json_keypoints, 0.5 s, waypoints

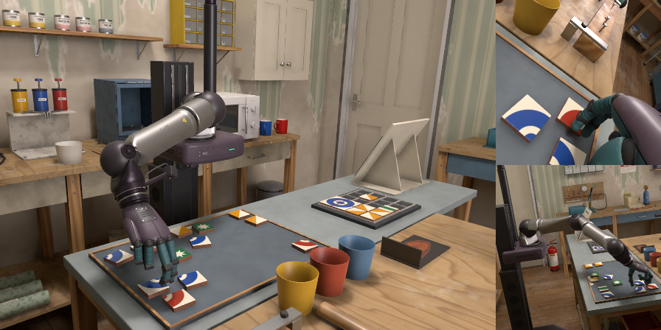R 600 -485 909, 0 1 -100, 100 -3 0, 55, tips 15 11 124, 24 81 125, 6 82 126, -10 41 66, -21 39 60. Base. Camera 1239 -849 1311, -71 66 -24, 68 73 3
{"arm": {"points": [599.8, -486.2, 1029.3, 562.1, -484.1, 909.4, 637.4, -486.2, 909.3], "thumb": [15.2, 11.3, 124.2], "index": [23.9, 81.4, 125.3], "middle": [6.5, 82.0, 125.6], "ring": [-9.8, 40.8, 66.0], "little": [-21.0, 38.6, 59.5]}, "base": [0.0, 0.0, 0.000]}

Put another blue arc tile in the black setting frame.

{"arm": {"points": [598.7, -495.7, 1022.5, 561.5, -494.2, 902.4, 637.1, -496.4, 902.7], "thumb": [15.3, 11.5, 124.3], "index": [23.9, 82.0, 125.2], "middle": [6.4, 82.2, 125.6], "ring": [-9.8, 40.8, 65.7], "little": [-20.7, 38.6, 59.6]}}
